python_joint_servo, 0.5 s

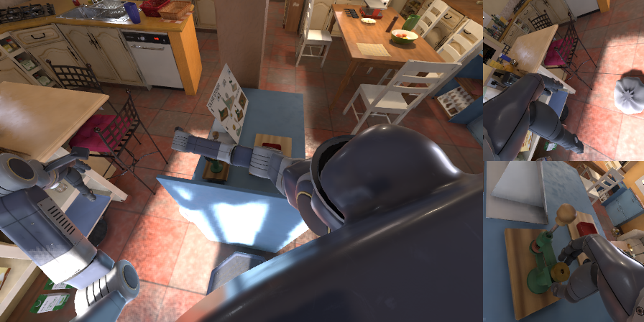R joints 13 48 -62 53 8 -99 116, 565 -216 993, 0 0 -100, 11 -99 0, 40, tips 15 19 124, 23 75 125, 6 74 125, -10 40 66, -21 39 60. L joints 0 37 -1 102 0 -101 1, 545 190 1209, 0 0 -100, -100 0 0, 96, tips 15 12 123, 21 -106 124, 4 -106 125, -13 -107 122, -28 -104 102. Torso joints 814. Base. Head -36 56. Camera 93 -42 1663, 46 -33 -83, -58 -81 0
right.servo_j([0.224, 0.834, -1.078, 0.918, 0.133, -1.722, 2.016])
right.gripper.move(0.040)
right.move_thumb(0.015, 0.019, 0.124)
right.move_index(0.023, 0.075, 0.125)
right.move_middle(0.006, 0.074, 0.125)
right.move_ring(-0.010, 0.040, 0.066)
right.move_little(-0.021, 0.039, 0.060)
left.servo_j([0.000, 0.637, -0.017, 1.772, 0.000, -1.763, 0.017])
left.gripper.move(0.096)
left.move_thumb(0.015, 0.012, 0.123)
left.move_index(0.021, -0.106, 0.124)
left.move_middle(0.004, -0.106, 0.125)
left.move_ring(-0.013, -0.107, 0.122)
left.move_little(-0.028, -0.104, 0.102)
torso.move(0.814)
base.move(0.000, 0.000, 0.000)
head.move(-0.620, 0.971)

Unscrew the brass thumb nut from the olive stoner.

right.servo_j([0.224, 0.832, -1.079, 0.917, 0.133, -1.720, 2.015])
right.gripper.move(0.032)
right.move_thumb(0.015, 0.024, 0.124)
right.move_index(0.023, 0.071, 0.125)
right.move_middle(0.006, 0.070, 0.125)
right.move_little(-0.021, 0.039, 0.059)
head.move(-0.618, 0.970)
